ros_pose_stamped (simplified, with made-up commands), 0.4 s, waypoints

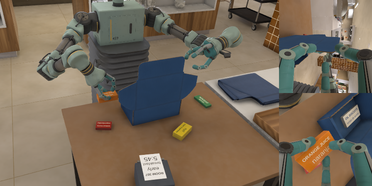R 528 -207 127, 3 57 -82, 87 38 30, 37, tips 0 -31 146, 14 8 142, -27 17 146. L 651 131 304, 17 -95 -26, 49 -15 86, 45, tips 0 31 147, 26 -15 146, -27 -15 147. Base. Camera 1517 -486 815, -76 33 -56, 37 93 4
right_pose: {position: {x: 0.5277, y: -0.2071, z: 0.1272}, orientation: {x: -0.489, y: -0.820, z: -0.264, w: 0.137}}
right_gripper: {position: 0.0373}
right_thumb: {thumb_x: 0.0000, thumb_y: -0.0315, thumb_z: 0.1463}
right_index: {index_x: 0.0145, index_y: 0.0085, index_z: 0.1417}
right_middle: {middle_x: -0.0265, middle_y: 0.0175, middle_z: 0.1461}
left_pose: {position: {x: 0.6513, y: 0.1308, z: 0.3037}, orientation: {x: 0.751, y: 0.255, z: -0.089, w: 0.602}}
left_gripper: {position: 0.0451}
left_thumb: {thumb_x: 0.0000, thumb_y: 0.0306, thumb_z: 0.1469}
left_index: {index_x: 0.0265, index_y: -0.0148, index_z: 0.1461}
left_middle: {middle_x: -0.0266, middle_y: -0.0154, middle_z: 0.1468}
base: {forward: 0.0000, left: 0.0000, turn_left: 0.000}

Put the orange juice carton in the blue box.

right_pose: {position: {x: 0.5458, y: -0.0733, z: 0.1465}, orientation: {x: -0.495, y: -0.819, z: -0.260, w: 0.129}}
right_gripper: {position: 0.0224}
right_thumb: {thumb_x: 0.0000, thumb_y: -0.0209, thumb_z: 0.1430}
right_index: {index_x: 0.0143, index_y: 0.0085, index_z: 0.1417}
right_middle: {middle_x: -0.0169, middle_y: 0.0034, middle_z: 0.1410}
left_pose: {position: {x: 0.6510, y: 0.1312, z: 0.3038}, orientation: {x: 0.751, y: 0.255, z: -0.089, w: 0.602}}
left_gripper: {position: 0.0453}
left_thumb: {thumb_x: 0.0000, thumb_y: 0.0310, thumb_z: 0.1467}
left_index: {index_x: 0.0269, index_y: -0.0149, index_z: 0.1462}
left_middle: {middle_x: -0.0263, middle_y: -0.0151, middle_z: 0.1462}
base: {forward: 0.0000, left: -0.0001, turn_left: 0.000}
